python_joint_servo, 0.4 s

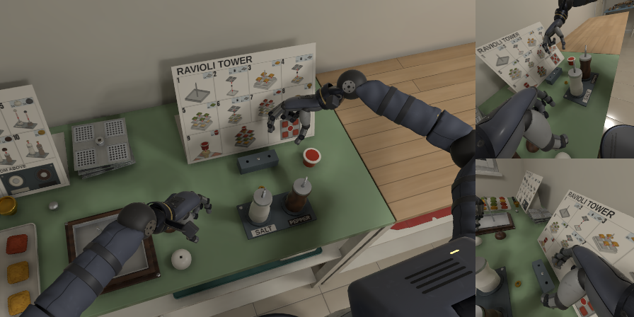R joints 86 43 -89 78 119 -54 -7, 601 -131 152, -30 35 -89, 76 64 -1, 64, tips 15 7 124, 24 86 125, 7 86 125, -10 40 66, -21 40 60. L joints 99 70 -108 122 105 -40 9, 429 167 140, -24 -29 -93, -75 66 0, 42, tips 15 -8 124, 15 -86 125, 6 -43 74, -10 -40 66, -21 -39 60. Torso joints 711. Base. Camera 98 266 1015, 46 -24 -85, -35 -93 7
right.servo_j([1.498, 0.758, -1.553, 1.369, 2.069, -0.936, -0.119])
right.gripper.move(0.064)
right.move_thumb(0.015, 0.007, 0.124)
right.move_index(0.024, 0.086, 0.125)
right.move_middle(0.007, 0.086, 0.125)
right.move_ring(-0.010, 0.040, 0.066)
right.move_little(-0.021, 0.040, 0.060)
left.servo_j([1.731, 1.219, -1.881, 2.123, 1.827, -0.705, 0.154])
left.gripper.move(0.042)
left.move_thumb(0.015, -0.008, 0.124)
left.move_index(0.015, -0.086, 0.125)
left.move_middle(0.006, -0.043, 0.074)
left.move_ring(-0.010, -0.040, 0.066)
left.move_little(-0.021, -0.039, 0.060)
torso.move(0.711)
base.move(0.000, 0.000, 0.000)

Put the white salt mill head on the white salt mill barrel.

right.servo_j([1.499, 0.758, -1.553, 1.368, 2.069, -0.937, -0.119])
right.move_index(0.023, 0.086, 0.125)
right.move_little(-0.022, 0.040, 0.059)
left.servo_j([1.610, 1.288, -1.926, 1.979, 2.038, -0.735, -0.377])
left.move_middle(0.006, -0.043, 0.073)
